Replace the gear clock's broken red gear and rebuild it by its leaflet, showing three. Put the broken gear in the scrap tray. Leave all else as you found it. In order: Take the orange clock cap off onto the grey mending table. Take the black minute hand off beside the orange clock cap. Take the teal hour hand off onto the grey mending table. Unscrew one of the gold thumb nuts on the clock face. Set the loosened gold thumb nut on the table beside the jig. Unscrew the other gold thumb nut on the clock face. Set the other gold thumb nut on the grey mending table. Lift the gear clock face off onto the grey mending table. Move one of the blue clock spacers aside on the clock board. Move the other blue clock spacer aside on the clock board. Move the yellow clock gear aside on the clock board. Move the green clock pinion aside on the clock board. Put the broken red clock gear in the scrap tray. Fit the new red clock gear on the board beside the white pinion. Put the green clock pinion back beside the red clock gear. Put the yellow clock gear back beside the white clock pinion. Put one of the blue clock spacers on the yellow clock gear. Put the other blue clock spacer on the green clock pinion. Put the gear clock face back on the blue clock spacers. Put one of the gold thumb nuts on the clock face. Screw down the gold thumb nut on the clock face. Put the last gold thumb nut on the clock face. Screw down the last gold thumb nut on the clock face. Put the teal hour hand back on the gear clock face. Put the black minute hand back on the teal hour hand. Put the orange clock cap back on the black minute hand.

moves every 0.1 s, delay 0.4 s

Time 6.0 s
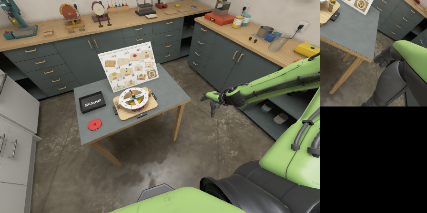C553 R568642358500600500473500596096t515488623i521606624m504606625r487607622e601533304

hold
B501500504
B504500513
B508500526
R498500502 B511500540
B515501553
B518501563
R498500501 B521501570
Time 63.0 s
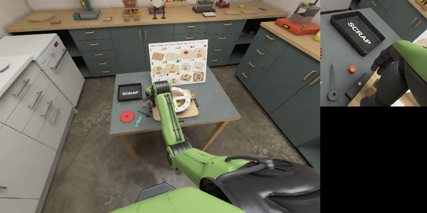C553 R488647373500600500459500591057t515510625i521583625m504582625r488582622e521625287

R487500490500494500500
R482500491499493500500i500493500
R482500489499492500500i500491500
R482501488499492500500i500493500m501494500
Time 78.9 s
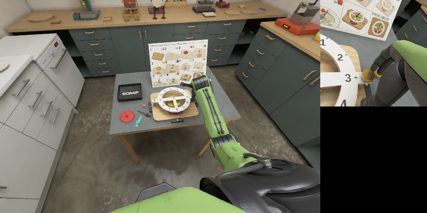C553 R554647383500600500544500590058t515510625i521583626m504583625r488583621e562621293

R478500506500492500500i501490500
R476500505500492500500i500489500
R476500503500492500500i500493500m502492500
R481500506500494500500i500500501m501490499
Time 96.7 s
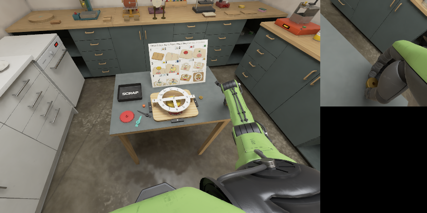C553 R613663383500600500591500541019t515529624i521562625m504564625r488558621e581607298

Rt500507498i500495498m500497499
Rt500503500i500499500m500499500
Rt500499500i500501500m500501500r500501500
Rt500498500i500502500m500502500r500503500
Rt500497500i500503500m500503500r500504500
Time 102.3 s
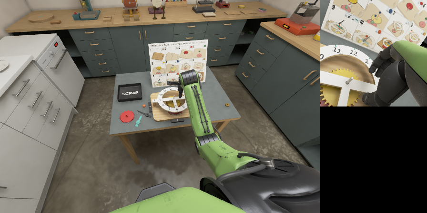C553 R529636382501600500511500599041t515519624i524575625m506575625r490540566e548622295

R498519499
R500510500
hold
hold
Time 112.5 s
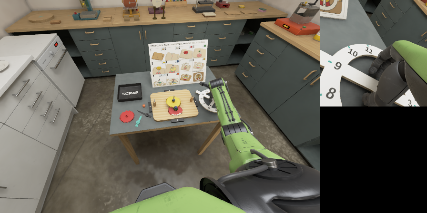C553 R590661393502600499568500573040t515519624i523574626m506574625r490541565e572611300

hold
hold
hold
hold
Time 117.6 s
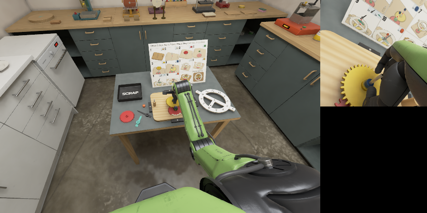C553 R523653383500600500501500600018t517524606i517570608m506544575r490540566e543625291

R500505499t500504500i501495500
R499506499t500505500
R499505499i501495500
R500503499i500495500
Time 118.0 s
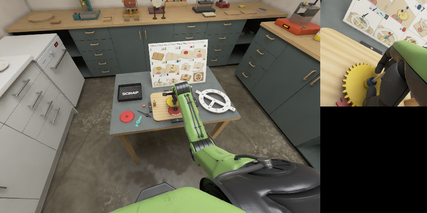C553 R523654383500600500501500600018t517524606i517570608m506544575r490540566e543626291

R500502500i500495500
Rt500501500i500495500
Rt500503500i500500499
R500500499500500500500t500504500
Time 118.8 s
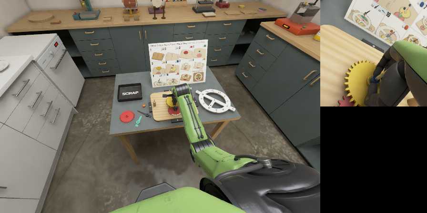C553 R523657382500600500501500600007t517531607i518562608m506544575r490540566e543626290

Rt500499499i500499499m500500499
Rt501502498i501495498m500500498r500500498
Rt501506496i502492497m500500497r500500497
Rt501507496i502492497m500500497
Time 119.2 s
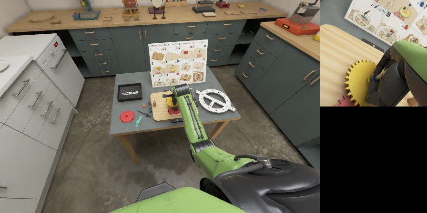C553 R523657382500600500501500600004t517535607i518563608m506544575r490540566e543626290

Rt501507497i501492497m500500497r500500497
R499499500m500500497r500500497
R499496500m500500497
R500492500t501508496i502491496m500500497r500501497
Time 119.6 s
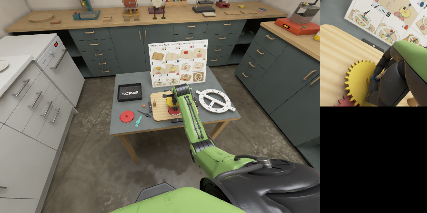C553 R523657382500600500501500600003t518535606i519562607m506544572r490540564e543626289

R500488500i502491496m500500497
R500485500
R500480500500501500500m500500497r500501497
R500475500
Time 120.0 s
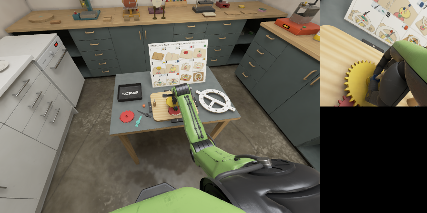C553 R523656382500600500501500600003t518535606i518561608m506544569r490540561e543626290

R499471499500501500500
R497473498m500501498r500501499
R489488490501496500500
R480505481501491500500
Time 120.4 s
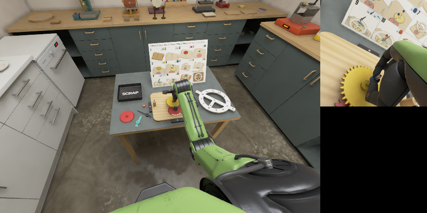C553 R523649382500600500502500600003t518535606i519561608m506544565r490542557e543625291

R474521474502488500500
R472529473502487500500
R474535476502488500500
R478536480501490501500
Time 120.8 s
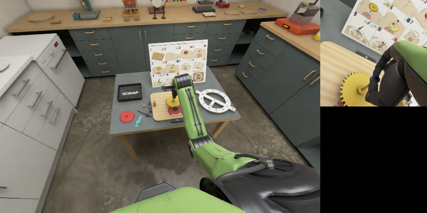C553 R520641380500600501499499600003t518535606i519561608m506545563r490543556e542624293

R484533486500494501500
R490527491500496500500
R495519496500498500500
R498513498
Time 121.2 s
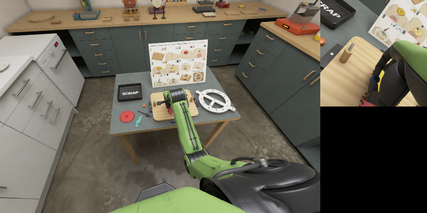C553 R510653370500600504482496598003t518535606i519561608m506545563r490543556e537631281

R499506500
hold
hold
Rt500504498i500495498
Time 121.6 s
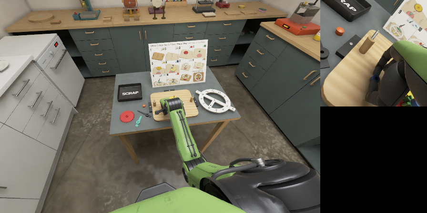C553 R506663367499600504477496597003t518535606i519561608m506545563r490543556e535633274

Rt501500500i500499500
Rt500498500i500502500
Rt500497500i500503500
Rt500496501i500504500
Rt499492500i499507500m500499503r500499502
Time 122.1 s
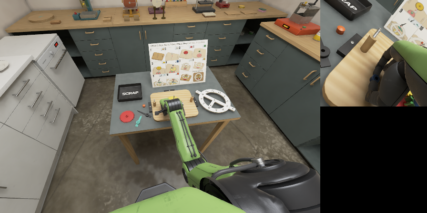C553 R506664367499600504477496597003t518535606i519561608m506545563r490543556e535633274

Rt499493500m500499506r500498506
Rr500497507
Rm500500506r500498506
Rt500499500m500500506r500500504
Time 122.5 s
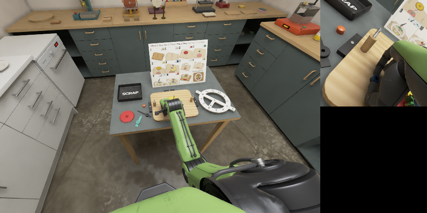C553 R506664367499600503477496597008t518532606i518564608m506545563r490543556e535633274

R500497500r500500503
R500492500
R501485500m500500501
R503478500500501500500
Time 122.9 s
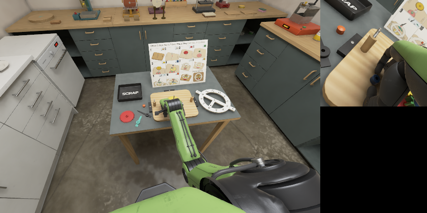C553 R506664367499600503477496597017t517525606i517570608m506544569r490540563e535633274

R511475501499504500500
R523477501499509500500
R532480502498513500500
R536482502498514500500
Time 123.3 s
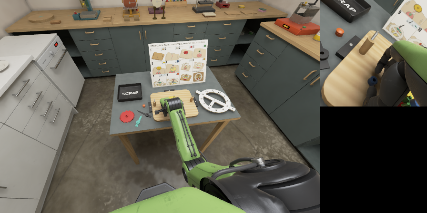C553 R506661367499600503477496597017t517525606i517570608m506544574r490540566e535633274

R533489502498513499500
R525502501498510499500
R515511501499506500500
R507514500
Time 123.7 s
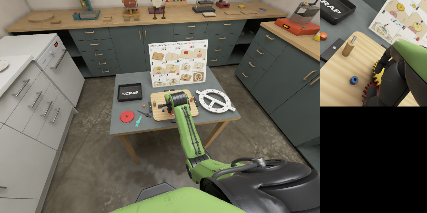C553 R514652367499600502488498599017t517525606i517570608m506543574r490540566e540632278

R502511499500500500500
R500505500
hold
hold
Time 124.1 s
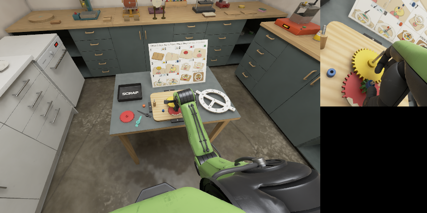C553 R525651368500600500502500600017t517525606i517570608m506543574r490540566e547631279

hold
R500502500
R500504500t500504500i500496500
R500506500500499500500t500505500i500495500
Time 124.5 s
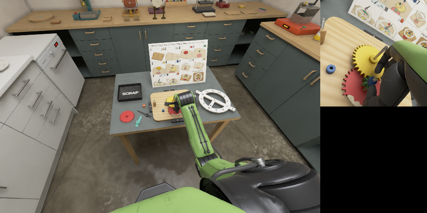C553 R525654367500600500502500600017t517525606i517570608m506543574r490540566e548631278

R500506500i500495500
R500504500i500495500
Ri500495500
Rt500501500i501495500
Rt500502500i501495500
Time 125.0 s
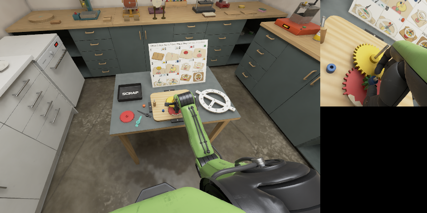C553 R525656368500600500502500600013t517527606i517567608m506543574r490540566e548631277

Rt500503500i500500499
Rt500504500
Ri500501499
Rt500501500
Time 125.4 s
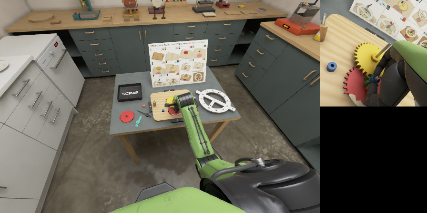C553 R525657368500600500502500600008t517530606i518562608m506543574r490540566e548632277

Rt501501499i501496499m500500499
Rt501505497i501492497m500500497r500500497
Rt501508496i501490496
Rm500500497
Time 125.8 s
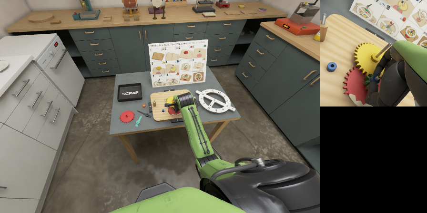C553 R525657368500600500502500600005t517533606i518562608m506543574r490540566e548632277

Rt501508496m500500497r500500497
Ri502491495m500500497
Rm500500497r500500497
R500497500m500500497r500501497
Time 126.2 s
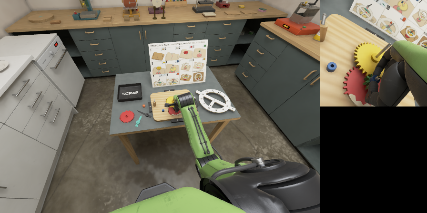C553 R525657368500600500502500600003t518534606i518560608m506544572r490540563e548632277

R499493500
R499489500500501500500m500500497r500501497
R499487500
R499481499
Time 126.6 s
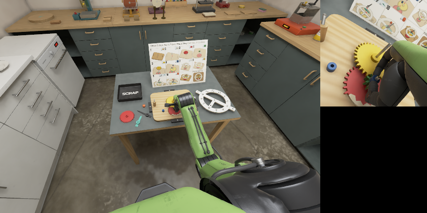C553 R525657368500600500502500600003t518534606i518560608m506544568r490540560e548632277

R496479498500499500500m500501498r500502499
R485488495501494500500
R474503492501489500500
R466514490501485500500
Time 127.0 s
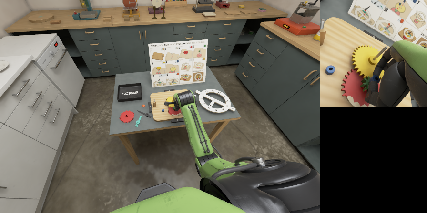C553 R525653368500600500503500600003t518534606i518560608m506544565r490541557e548631278

R462519488501484500500
R460521487501484500500
R462520488501486501500
R469520490501489501500
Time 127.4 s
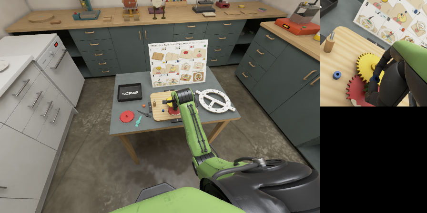C553 R519649366500600501495499600004t518534606i519560608m506545563r490543556e544631278

R477519493501492501500
R487517496501495500500
R494513498
R499508499
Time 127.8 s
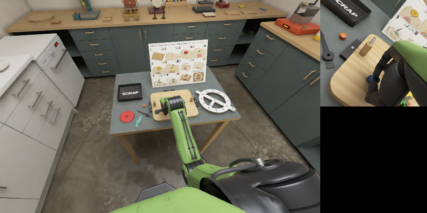C553 R504657361499600502473498596004t518534606i519560608m506545563r490543556e533634272

hold
hold
Rt500506498i501493497
Rt500502499i500497499
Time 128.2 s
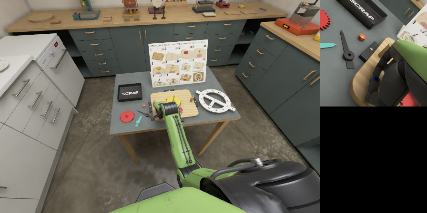C553 R498664359499600503466496594004t518534606i519560608m506545563r490543556e529634268

Rt500499500i500501500
Rt500498500i500502500
Rt500496500i500504500
Rt500495500i500504500
Rt500493501i499507500m500499505r500498504
Rt499494501m500498507r500499505
Rm500498508r500499505
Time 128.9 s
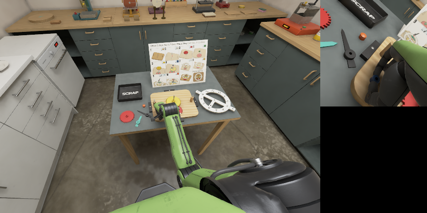C553 R498664359499600504466496594005t518533606i518562608m506545563r490543556e529634268

Rm500500506r500499506
R500499500m500501504
R500494500m500501503r500499504
R500487500t500497500i499503500
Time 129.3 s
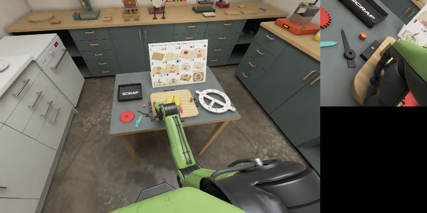C553 R498664359499600504466496594015t518526606i518568608m506543567r490542559e530634268

R501480502500501500500
R504475505500502500500
R514474514499506500500
R523476522499510500500
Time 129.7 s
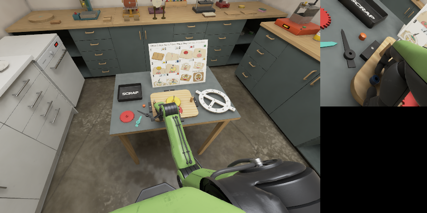C553 R498664359499600503466496594018t517524607i517569608m506543573r490541565e529634268

R529478527499513500500
R531478529498514500500
R532477530498514499500
R532478530499514499500
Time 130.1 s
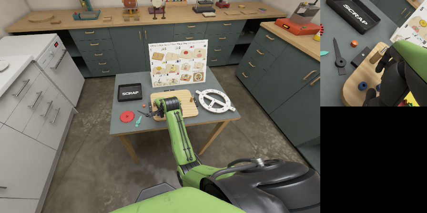C553 R501654362499600503469496595022t517521607i517572608m506543574r490540566e531633273

R530486527499513500500
R526495522499511500500
R516510513
R507522505
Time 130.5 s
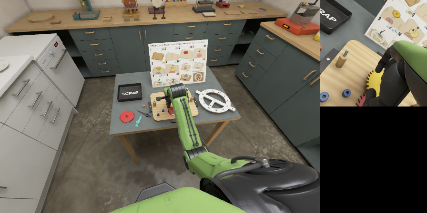C553 R512645373499600501488499599022t517521607i517572608m506543574r490540566e537628286

R501529500
R500529500501499500500
R500524500501498500500
R500517500
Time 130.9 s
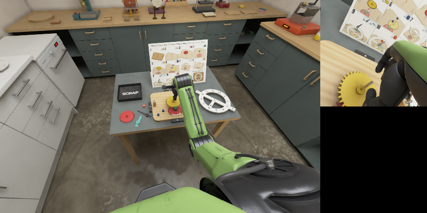C553 R522643382500600500503500600022t517521607i517572608m506543574r490540566e543624294

R500509499
R500503500500500500500
hold
hold
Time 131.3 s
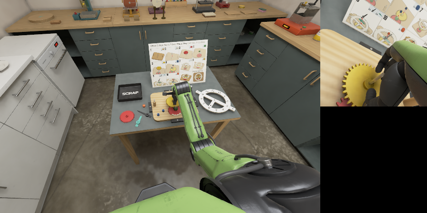C553 R523654383500600500501500600022t517521607i517572608m506543574r490540566e543626290

R500502500
R500504500t500504500i500495500
R500506499t501505500i501495500
R500505500i501495500
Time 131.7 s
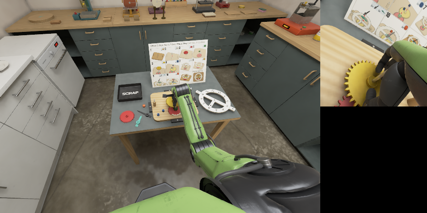C553 R523656383500600500501500600022t517521607i517572608m506543574r490540566e543626290

R500503500t500503500i501495500
Ri501495500
Rt500502500i500495500
Rt501503500i500500499
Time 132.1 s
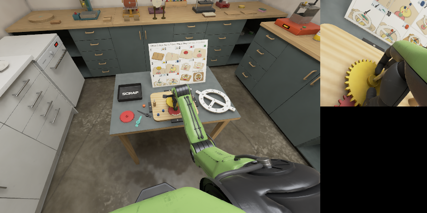C553 R523658383500600500501500600017t517524607i517569608m506543574r490540566e543626289

Rt501504500
Rt500504500i500501500
Rt500504499
R500500500
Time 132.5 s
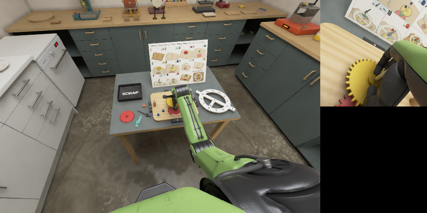C553 R523658383500600500501500600012t517527607i518564608m506543574r490540566e543626289

Rt500500499i500497499
Rt500503498i501494497m500500497r500500497
Rt500506497i501492496
Rm500500497r500500497
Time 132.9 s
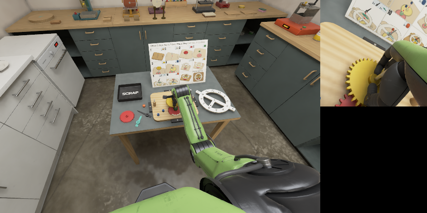C553 R523659383500600500501500600009t518531607i518565608m506543574r490540566e543626289

Ri501493497m500500497r500500497
Rm500500497
R500499500m500500497r500500497
R500496500m500500497r500501497
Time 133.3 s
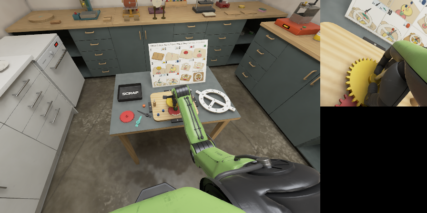C553 R523659383500600500501500600008t518531606i518564607m506544572r490540564e543627289

R500493500
R500489500m500500497r500501497
R500486500
R500481500500501500500
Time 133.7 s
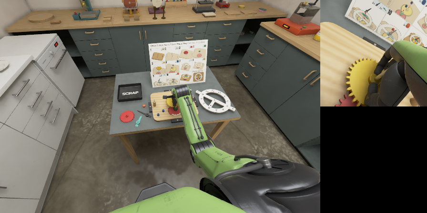C553 R523659383500600500501500600007t517532606i518564607m506544568r490540561e543626289

R500477500t501507497m500501498r500501499
R500474499500501500500
R500473500500501500500
R500473500
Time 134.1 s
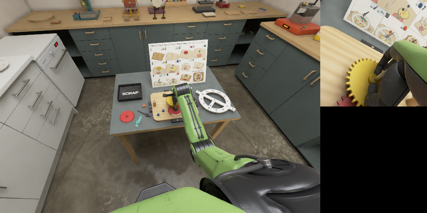C553 R523655383500600500501500600007t517531606i518564607m507544565r490542557e543626290

R502474502500502500500
R510480510500505500500
R519489520501507500500
R527502527502508500500
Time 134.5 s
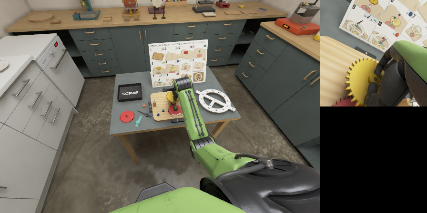C553 R523645383500600500503500600008t518531606i518564607m507545563r490543556e543624293

R529513530502508500500
R525527524502506500500
R517537517
R511542509
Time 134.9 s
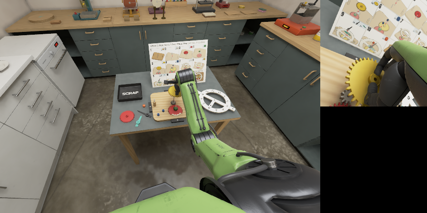C553 R527637387500600501509499600008t518531606i518564607m507545563r490543556e545620298

R506538505
R503532502501499500500
R501524500
R501516499500499500500
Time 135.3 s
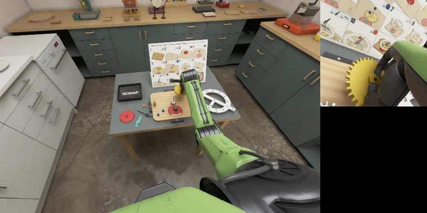C553 R536646397500600503517497598008t518531606i518564607m507545563r490543556e548618301

R500511499500499500500
R500506500
R500502500
hold
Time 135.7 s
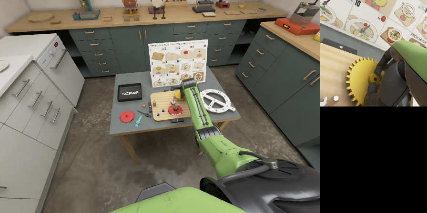C553 R538660398500600503516497599008t518531606i518564607m507545563r490543556e549619300

hold
R500499500t500503499i501496498
R500498500t500501500i500499500
Rt500498500i500502500
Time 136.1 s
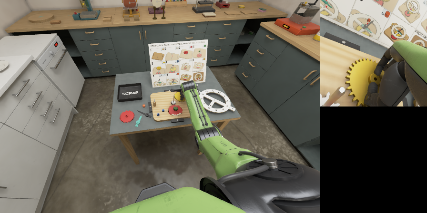C553 R538663398500600503515497599008t518532606i518564607m507545563r490543556e548619300

R500498500t500497500i500503500
R500493500t500496500i500504499
R500487499500501500500t500499500i500501500m500500501r500500501
R497479493t499491500i499508500m500499505r500499505
